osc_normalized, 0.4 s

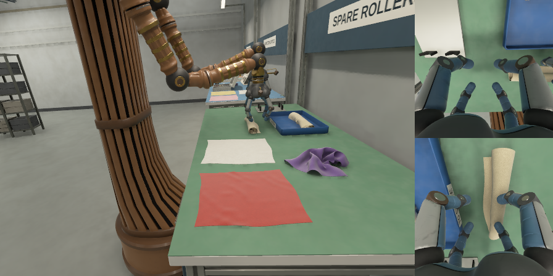R 613 15 876, 1 -1 -100, -68 74 -1, 86, tips 0 -53 178, 53 0 179, 0 53 179, -53 0 179. L 647 247 939, 0 0 -100, 70 -72 0, 70, tips 0 45 179, 44 0 179, 0 -45 179, -44 0 179. Base. Camera 433 -1133 1186, -9 93 -34, 100 7 -7

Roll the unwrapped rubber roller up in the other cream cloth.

[-0.013, -0.005, 0.025, 0.012, -0.025, 0.028, 0.12, 0.000, 0.000, 0.000, 0.000, 0.000, 0.000, 0.000, 0.000, 0.000, 0.000, 0.000, 0.000, 0.000, 0.000, 0.000, 0.000, 0.000, 0.000, 0.28, 0.000, 0.000, 0.000, 0.000, 0.000, 0.000, 0.000, 0.000, 0.000, 0.000, 0.000, 0.000, 0.000, 0.000, 0.000]
